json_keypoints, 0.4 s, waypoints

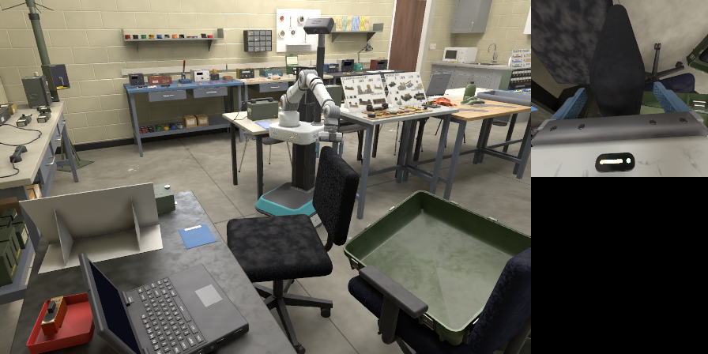R 540 603 877, 31 18 -93, -74 66 -12, 110. Base. Camera 1978 1398 1448, -70 -60 -39, -64 77 -1
{"arm": {"points": [502.6, 582.3, 989.1, 588.0, 560.4, 884.9, 491.8, 646.5, 869.1]}, "base": [0.0, 0.0, 0.000]}

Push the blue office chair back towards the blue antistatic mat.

{"arm": {"points": [495.6, 585.9, 1050.6, 581.0, 564.0, 946.4, 484.9, 650.1, 930.6]}, "base": [0.1, 0.0, 0.000]}
